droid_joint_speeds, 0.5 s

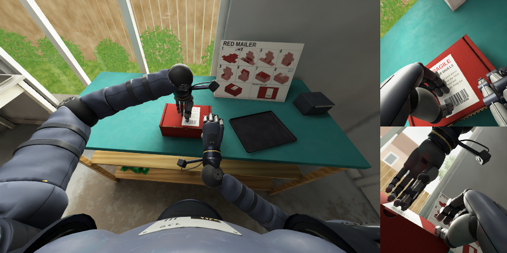R joints 3 20 -54 128 107 63 -110, 464 -69 905, 88 -5 -47, 47 -3 88, 10, tips 15 35 124, 21 60 126, 4 60 126, -12 61 121, -28 63 109. L joints 77 20 -74 102 60 -97 71, 496 10 901, -29 2 -96, -96 7 29, 17, tips 15 -30 124, 21 -61 124, 4 -63 125, -13 -65 122, -27 -67 109. Torso joints 618. Base. Head 0 53. Camera 121 0 1321, 61 0 -79, 0 -100 0

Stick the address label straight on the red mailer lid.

[0.00, 0.00, 0.00, 0.00, 0.00, 0.00, 0.00, 0.62, 0.000, 0.000, 0.000, 0.000, 0.000, 0.000, 0.000, 0.000, 0.000, 0.000, 0.000, 0.000, 0.000, 0.000, 0.000, 0.05, -0.12, 0.02, -0.43, -0.01, 0.12, -0.28, 0.77, 0.000, 0.000, 0.000, 0.002, -0.008, 0.001, 0.003, -0.003, 0.001, 0.000, 0.000, 0.000, 0.000, 0.000, 0.000, 0.000, 0.000, 0.000, 0.000, 0.00, 0.00]
